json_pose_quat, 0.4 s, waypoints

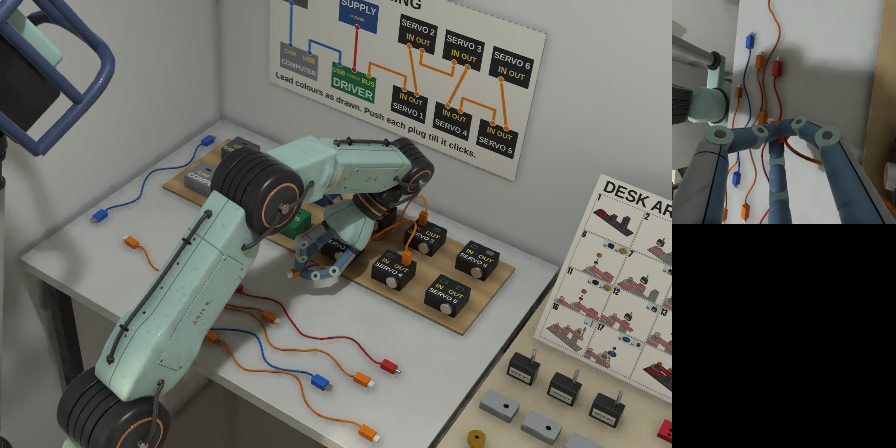R 429 -10 55, -59 38 -71, 61 -36 -70, 9, tips 0 -15 140, 10 -4 144, -11 -4 143. Base. Camera -564 -673 1152, 66 40 -64, 56 -83 5
{"arm": {"position": [0.429, -0.010, 0.055], "rotation": [0.336, -0.806, -0.454, 0.177], "gripper": 0.009, "thumb": [0.000, -0.015, 0.140], "index": [0.010, -0.004, 0.144], "middle": [-0.011, -0.004, 0.143]}, "base": [0.000, 0.000, 0.000]}

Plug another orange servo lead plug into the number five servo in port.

{"arm": {"position": [0.442, -0.030, 0.115], "rotation": [0.248, -0.881, -0.391, 0.096], "gripper": 0.022, "thumb": [0.000, -0.005, 0.136], "index": [-0.024, -0.012, 0.117], "middle": [0.023, -0.011, 0.118]}, "base": [-0.001, 0.000, 0.000]}
